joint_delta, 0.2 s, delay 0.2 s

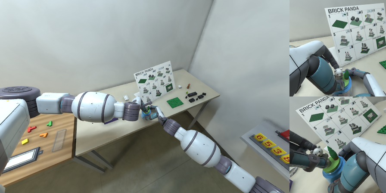R joints 29 37 -48 111 3 -30 107, 619 12 35, 23 83 -50, 96 -26 0, 72, tips 22 10 153, 30 101 155, 6 104 155. L joints 87 43 -103 125 15 -76 135, 610 28 116, 25 -42 -87, -89 -45 -4, 20, tips 21 -30 153, 23 -86 155, 9 -54 92. Torso joints 532. Head 3 45. Camera 155 4 691, 71 4 -71, 5 -100 0

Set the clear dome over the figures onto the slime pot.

R499500500500500501501485t501525498i500484498m500491498 L515514504522517493494499t500500500i500500500m500500501
